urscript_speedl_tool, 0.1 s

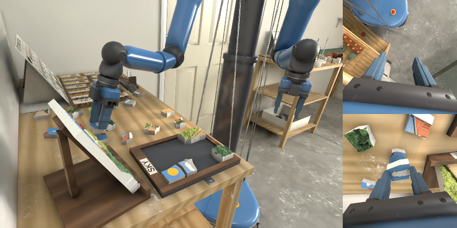R -220 342 609, -24 94 -23, 71 1 -71, 45. L 448 325 724, 0 100 0, 91 0 -41, 60. Base. Camera 416, 2 44 90, 100 -5 0

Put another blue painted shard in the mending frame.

speedl(in_tool([0.104, 0.214, -0.042, 0.02, 0.04, 0.26]), a=5) # right
rq_move(160) # right
speedl(in_tool([0.000, 0.000, 0.000, 0.00, 0.00, 0.00]), a=5) # left
rq_move(93) # left
set_base([0.000, 0.000, 0.00])
